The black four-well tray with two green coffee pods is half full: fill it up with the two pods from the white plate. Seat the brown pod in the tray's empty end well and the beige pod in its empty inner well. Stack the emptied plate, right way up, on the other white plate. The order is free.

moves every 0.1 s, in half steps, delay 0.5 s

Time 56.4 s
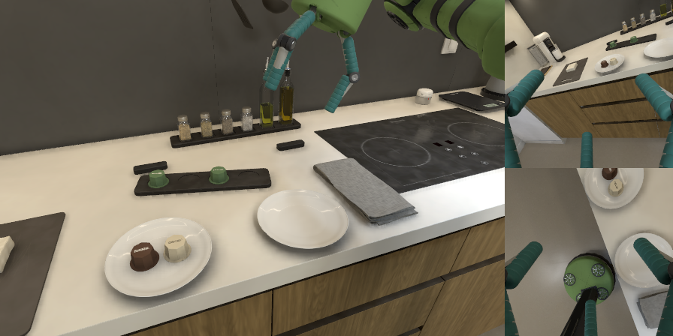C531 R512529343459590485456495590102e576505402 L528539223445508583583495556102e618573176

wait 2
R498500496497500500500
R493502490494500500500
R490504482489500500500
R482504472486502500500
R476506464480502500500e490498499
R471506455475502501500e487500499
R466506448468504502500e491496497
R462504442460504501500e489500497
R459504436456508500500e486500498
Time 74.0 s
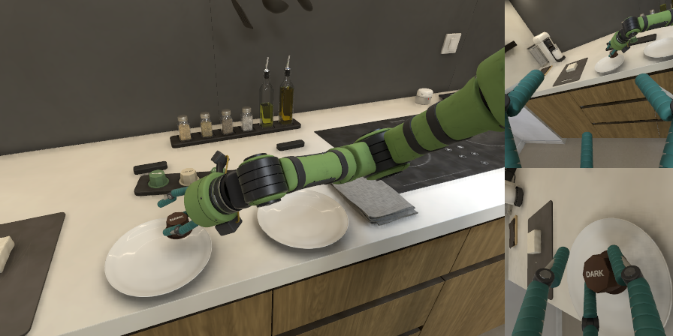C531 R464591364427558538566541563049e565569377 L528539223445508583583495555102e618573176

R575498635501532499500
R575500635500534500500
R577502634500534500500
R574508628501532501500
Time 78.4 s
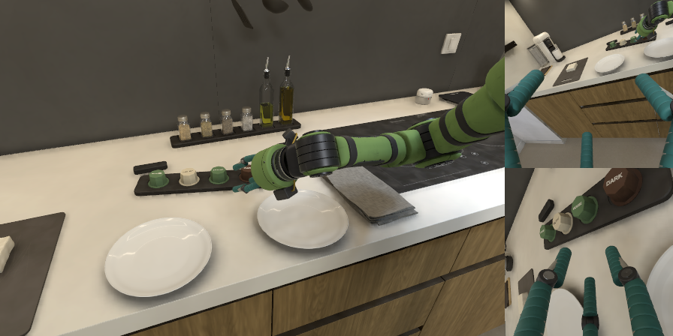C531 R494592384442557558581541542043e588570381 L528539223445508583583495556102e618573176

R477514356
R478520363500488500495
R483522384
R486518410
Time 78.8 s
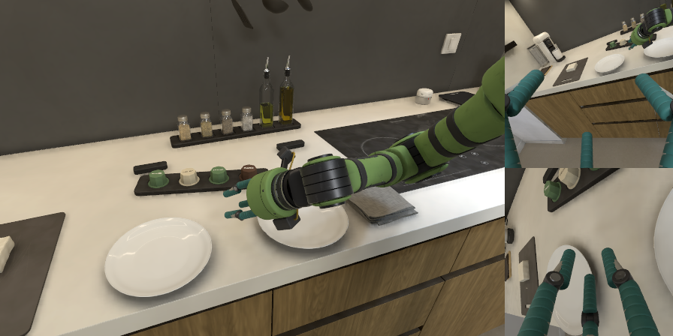C531 R490593362436557551577541550033e579576373 L528539223445508583583495556102e618573176

R493512444
hold
hold
R500502497
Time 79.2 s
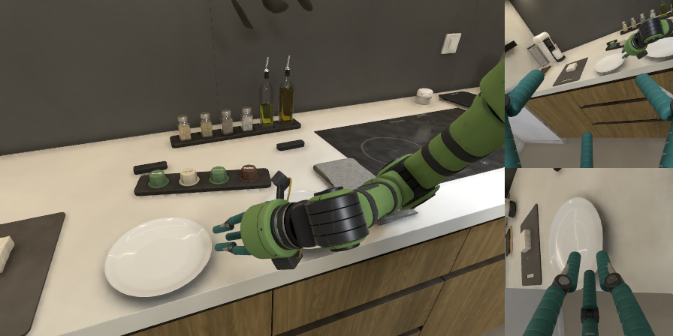C531 R486595341432557546572541556020e571583361 L528539223445508583583495556102e618573176

hold
hold
R492514506
R482526513
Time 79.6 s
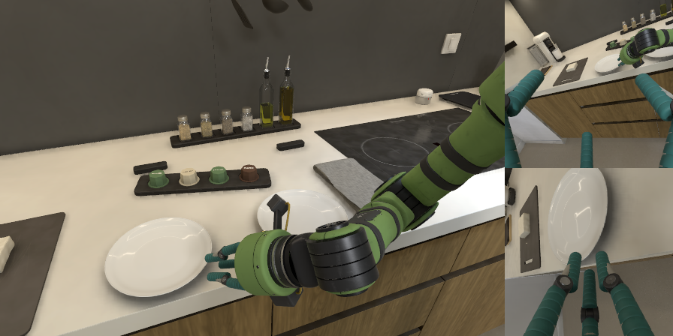C531 R485597331432557545572541557020e568584356 L528539223445508583583495556102e618573176

R472540520
R467546523
R467544523
R468538522
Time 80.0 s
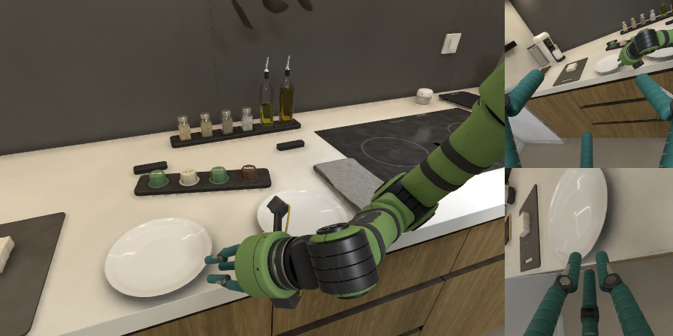C531 R485597331431557545571541557020e568584356 L528539223445508583583495555102e618573176

R469532521
R471526519
R474520516
R479512513
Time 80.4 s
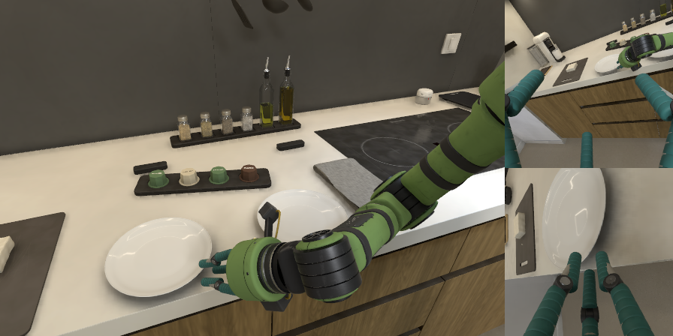C531 R480603334432557545572541557020e568584357 L528539223445508583583495556102e618573176

R486506509
hold
R493504504500500500480
hold
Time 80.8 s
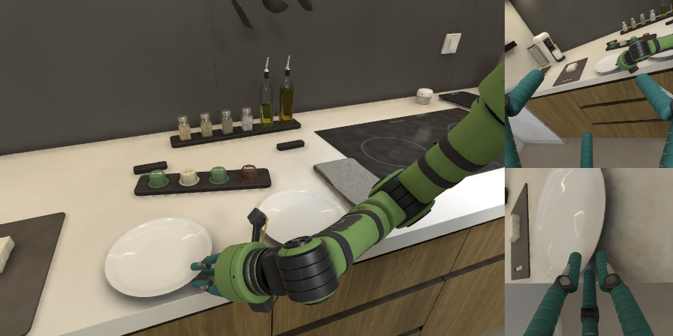C531 R476608337432557545572541557020e567583357 L528539223445508583583495555102e618573176

hold
hold
hold
hold
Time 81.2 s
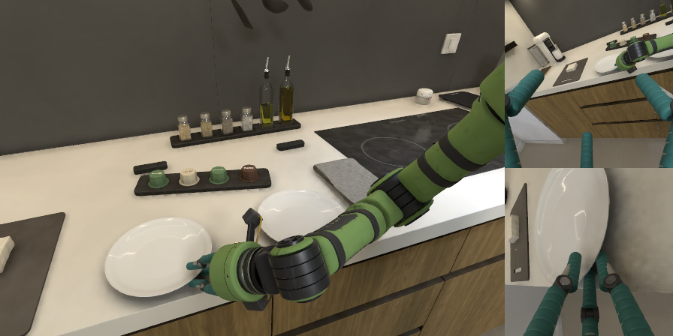C531 R474608338431557545571541557019e566583358 L528539223445508583583495555102e618573176

hold
hold
hold
hold
R500496500 L500496500
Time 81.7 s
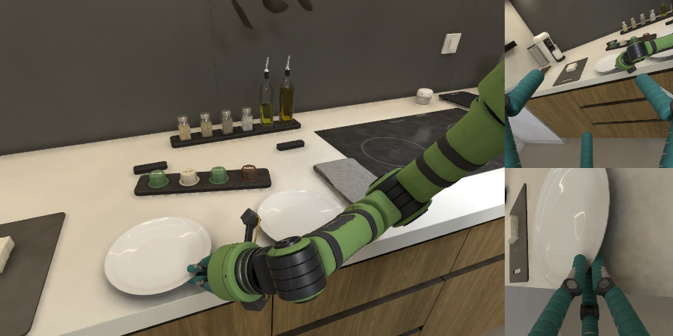C531 R474608338431557545571541557008e566583358 L528539223445508583583495555102e618573176

R500484500e503484500 L500484500e500484500
R500466500e503466500 L500466500e500466500
R500444500e500448500 L500446500e499448499
R501430499e499440501 L501430499e496438496
R503426500e499438501 L503428500e496436496
R500428500e499438501 L501432499e497436497
R500434500e500438500 L500438500e500438500
R500436500e501438499 L500442500e501440501
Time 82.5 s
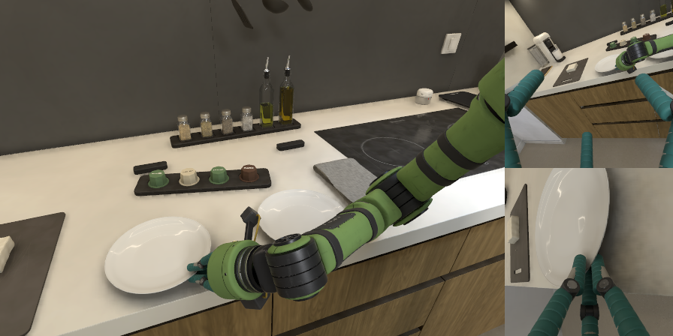C531 R474606339432557545572541557008e566580358 L527536223445508583583495555102e617569176

R500444500e504440498 L500448500e504442504
R500460500e504454498 L503464500e506456506
hold
hold
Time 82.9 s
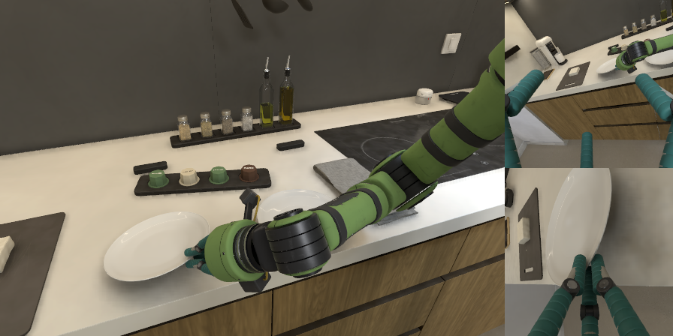C531 R474596338432558545572541556008e566570358 L528526223445508583583495555102e617560175

hold
hold
R501496499502500504500
hold
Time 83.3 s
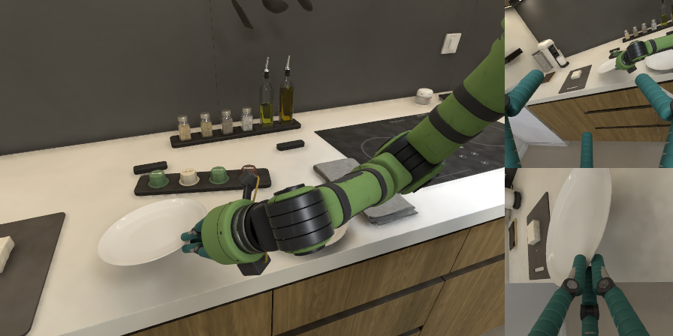C531 R474588339432558545572541556008e566563357 L528519223445508583583495555102e618552176

hold
R509498503
R519498507503498503500
R539502515504498504500
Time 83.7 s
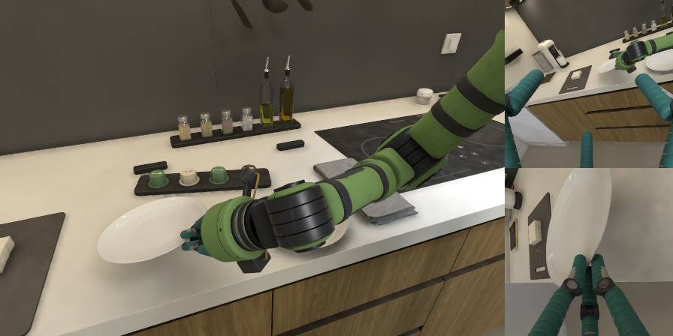C531 R474588338432558545572541556008e566562357 L528518223445508583583495555102e618552176

R560504521504496507500
R584508530507496510500
R604508536506494511500
R618510541509494511500
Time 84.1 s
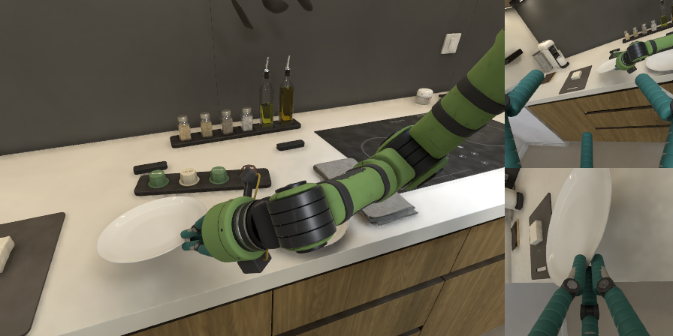C531 R474588338431558545571541556008e567562358 L528518223445508583583495555102e618552176

R624510544507494513500
R628512545507494513500
R628512545507494513500
R628512545507494510500
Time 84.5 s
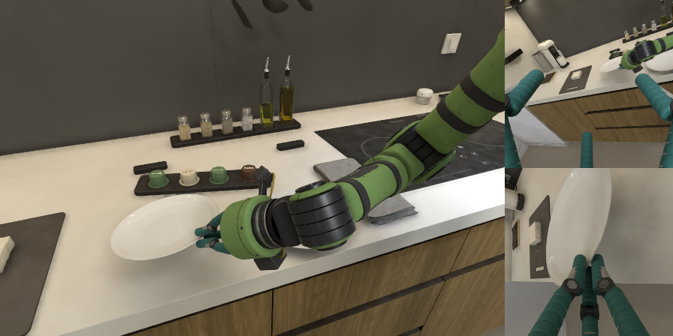C531 R483589342429555544569542559008e577561365 L528518223445508583583495555102e618552176

R628510545507494507500
R628510545504494504500
R630510546503494503500
R630510546501494501500
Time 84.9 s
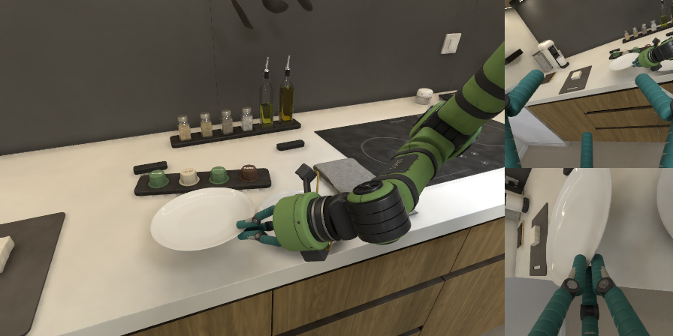C531 R501591348425550543565544562008e594553376 L528518223445508583583495555102e618552176

R628510545501492501500
R620508542
R608506537501494501500e516422535
R588506532501496501500e480440539
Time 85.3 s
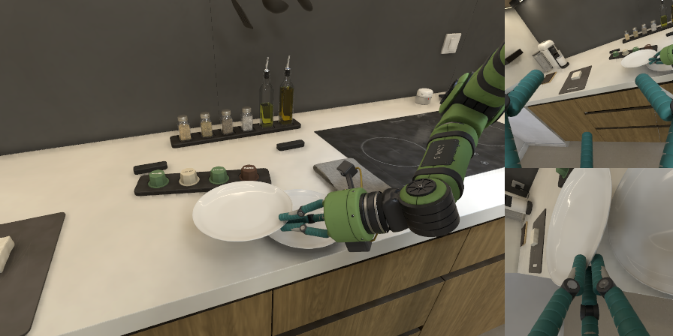C531 R520593355422546541561544566008e608541384 L528518223445508583583495555102e618552176

R566504524e453458541
R540502516
hold
R510498504
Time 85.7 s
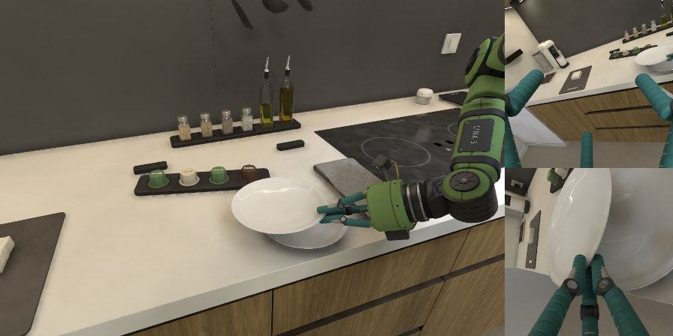C531 R539594361420546538558544568008e616528389 L528518223445508583583495555102e618552176

hold
hold
hold
R494510497e490510502
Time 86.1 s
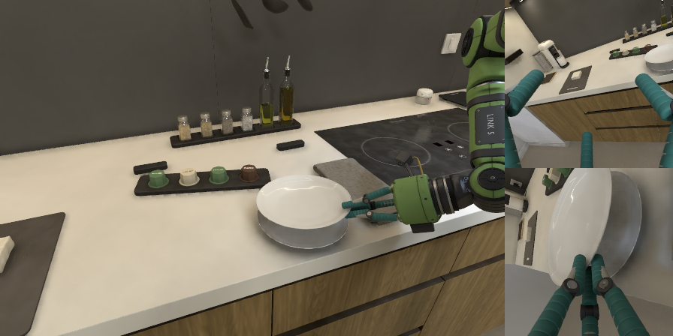C531 R549595365419547537557544569008e611522394 L528518223445508583583495555102e618552176

R489520497500500500500e483516500
R486528495499500499500e476520502
R486528495498500496500e473518502
R490526496497500492500e468508508
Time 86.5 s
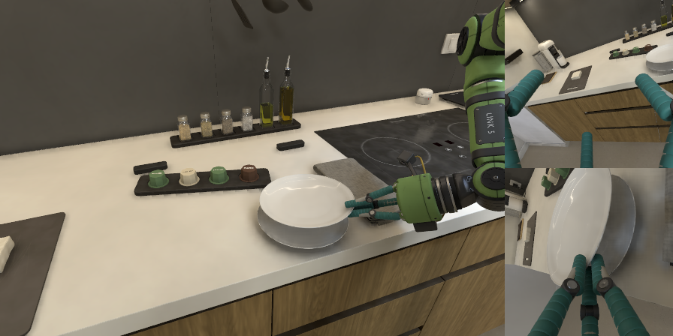C531 R550595365420547537557544569008e610522394 L528518223445508583583495555102e618552176

R494522497495500487500e461500512
R499518499494500486500e461492515
R499512499494500489500e464490515
R500508500e476492510
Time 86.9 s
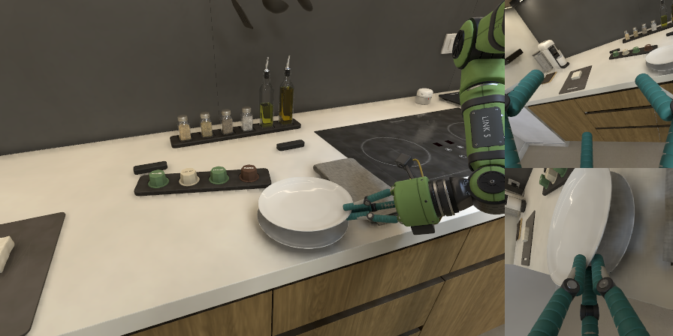C531 R549598365420548537558544569008e607524394 L528518223445508583583495555102e618552176

R500506500497498494500e485492507
hold
hold
R500500500500500500500
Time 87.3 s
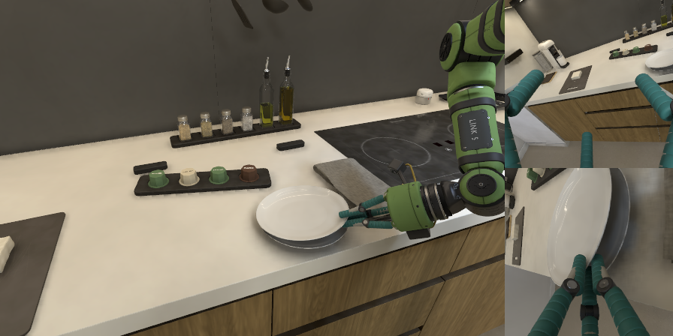C531 R548602365423554535561542567008e602524396 L528518223445508583583495556102e618552176

hold
hold
R500498500499500499510
R501498499500500497507e485496505
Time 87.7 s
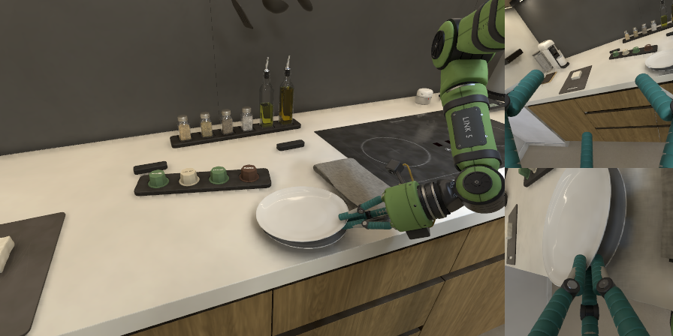C531 R548602365425556534562541567008e600524396 L528518223445508583583495555102e618552176

R506496497e483498503
R510498496e480502503
R513498493500500500500e489504500
R515500493e490506499
R515502493e493506499
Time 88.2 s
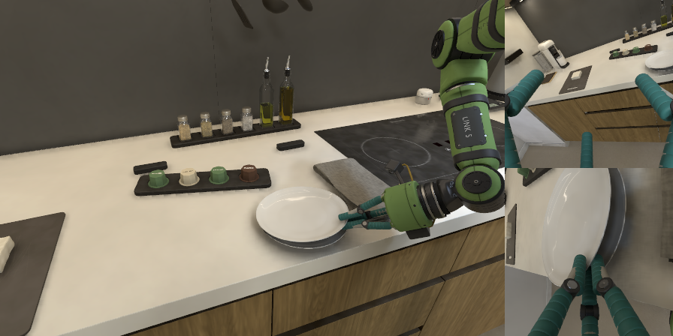C531 R548602365425557534562541567015e600523397 L528518223445508583583495555102e618552176

R515504493e491508497
R515504493e493510496
R518500492500500500508e491508497
R521486490e486500503
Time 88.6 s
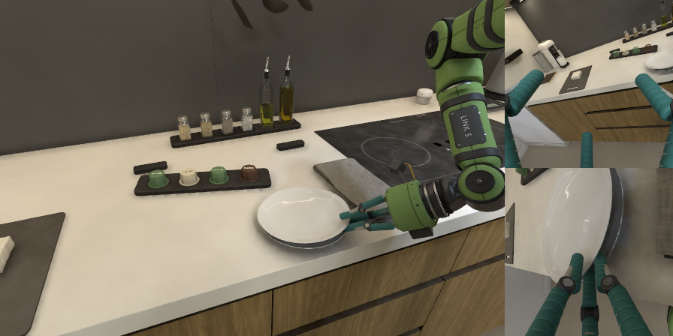C531 R549602364426557534562541567015e597524397 L528518223445508583583495555102e618552176

R524468490500500500540e478492506
R522446488500500500540e468478514
R517430494500500500540e454470514
R510428496500500500540e452466515
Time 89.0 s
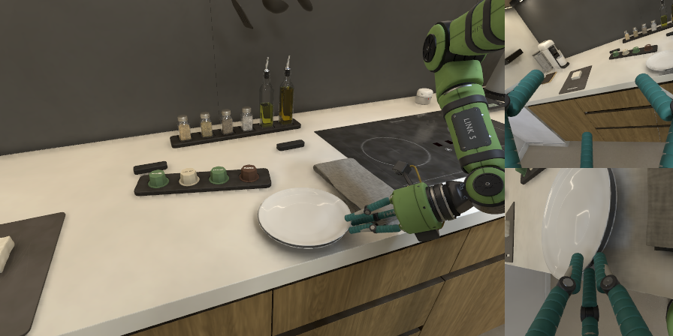C531 R552603363425557534562541567017e596525397 L528518223445508583583495555102e618552176

R503436500500500500529
R500458500
hold
L500500500
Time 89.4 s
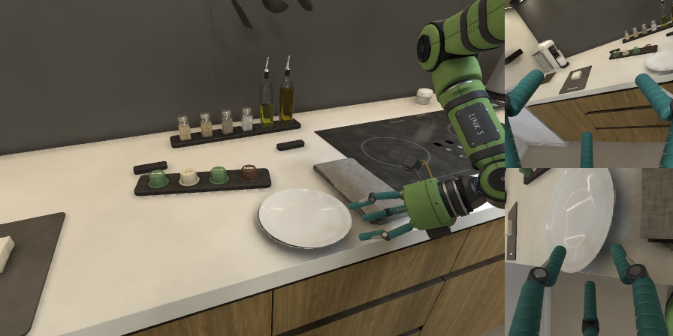C531 R555597361425557534562541567073e592523398 L528518223445508583583495555102e618552176

hold
R500498500
hold
hold
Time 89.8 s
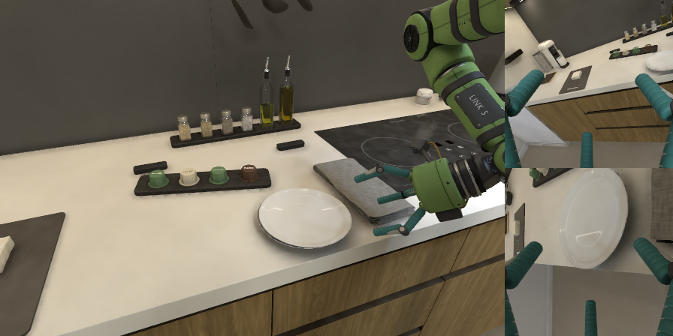C531 R555589361426558534562541567102e586518400 L528518223445508583583495555102e618552176

R500500500
hold
hold
hold
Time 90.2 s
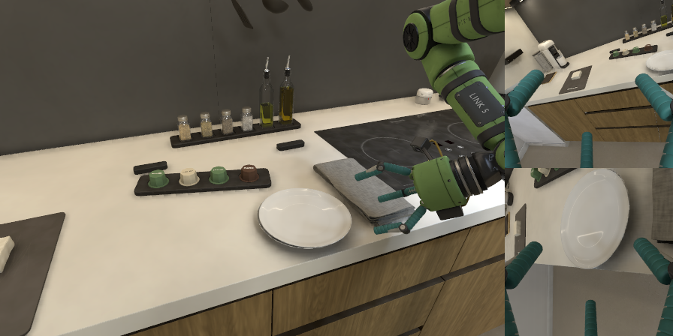C531 R556588361425557534562541567102e586518400 L528518223445508583583495555102e618552176

hold
hold
hold
hold
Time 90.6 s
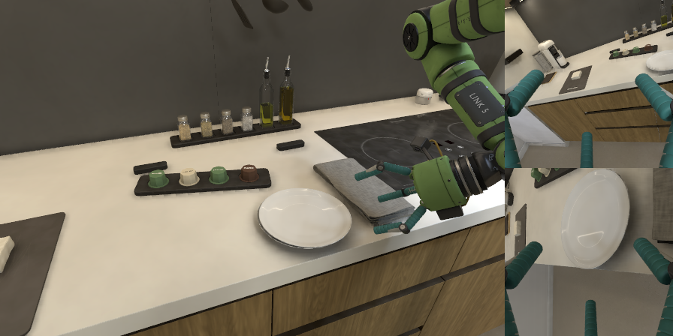C531 R556588361425557534562541567102e586518400 L528518223445508583583495555102e618552176

done
